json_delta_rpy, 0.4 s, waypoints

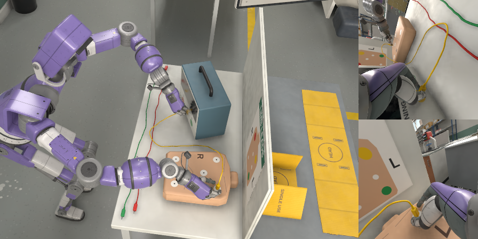R 820 -266 91, 64 46 -61, 58 -81 -1, 16, tips 15 25 124, 15 69 126, 6 43 74, -10 40 66. L 643 149 55, 51 35 -78, -36 92 17, 0, tips 22 -37 124, 16 -59 125, 6 -45 63, -10 -43 55. Base. Camera 705 -997 1353, -5 64 -77, 99 13 5

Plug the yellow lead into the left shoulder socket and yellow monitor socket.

{"right": {"position": {"x": 1.7, "y": 0.6, "z": -1.4}, "rotation": {"roll": 0.0, "pitch": 0.1, "yaw": 0.0}, "thumb": {"thumb_x": -0.2, "thumb_y": 0.1, "thumb_z": 0.0}, "index": {"index_x": -0.2, "index_y": -0.5, "index_z": -0.1}, "middle": {"middle_x": -0.1, "middle_y": 0.2, "middle_z": 0.3}, "ring": {"ring_x": 0.0, "ring_y": 0.5, "ring_z": -0.8}}, "left": {"position": {"x": 8.7, "y": 10.5, "z": -1.9}, "rotation": {"roll": 0.9, "pitch": -0.4, "yaw": 0.6}, "thumb": {"thumb_x": -1.4, "thumb_y": -35.5, "thumb_z": -19.0}, "index": {"index_x": 7.0, "index_y": 35.0, "index_z": -20.0}, "middle": {"middle_x": -0.1, "middle_y": 0.0, "middle_z": 0.7}, "ring": {"ring_x": 0.0, "ring_y": -0.1, "ring_z": 0.0}}, "base": {"forward": -0.1, "left": 0.2, "turn_left": 0.0}}
